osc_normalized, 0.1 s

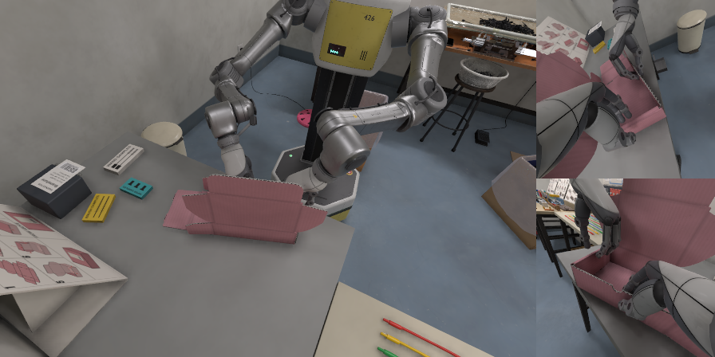R 741 -143 843, -13 40 -91, 92 39 4, 0, tips 18 48 133, 23 63 134, 6 61 134, -11 59 131. L 783 8 885, -5 18 -98, -30 94 18, 27, tips 15 -29 134, 24 -72 136, 6 -72 136, -11 -73 131. Base. Camera 1254 47 1484, -65 -19 -74, -34 94 6

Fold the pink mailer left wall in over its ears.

[0.000, 0.000, 0.000, 0.000, 0.000, 0.000, 1.00, -0.006, -0.001, 0.000, 0.000, 0.000, 0.000, 0.000, 0.000, 0.000, 0.000, 0.000, 0.000, -0.008, 0.026, 0.029, 0.000, 0.000, 0.000, 0.48, 0.000, 0.000, 0.000, 0.000, 0.000, 0.000, 0.000, 0.000, 0.000, 0.000, 0.000, 0.000, 0.000, 0.000, 0.000]
